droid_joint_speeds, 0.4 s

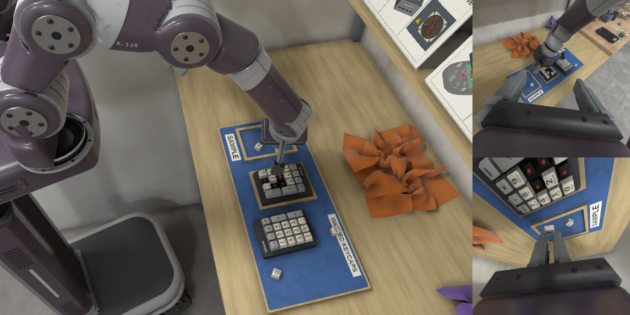R joints 18 34 59 55 -130 -37 60, 512 -228 933, 24 40 -88, -87 49 -1, 15. L joints -32 9 21 131 142 43 13, 368 -110 1161, 41 -74 -53, -87 -49 1, 94. Torso joints 830. Base. Camera 126 -725 1678, 29 54 -79, 88 -47 0

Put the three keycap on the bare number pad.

[0.43, 0.07, 0.02, -0.10, -0.42, -0.35, -0.55, 0.88, 0.00, -0.01, -0.03, 0.02, -0.01, -0.01, 0.02, 0.00, -0.007, 0.000, 0.000, 0.000]
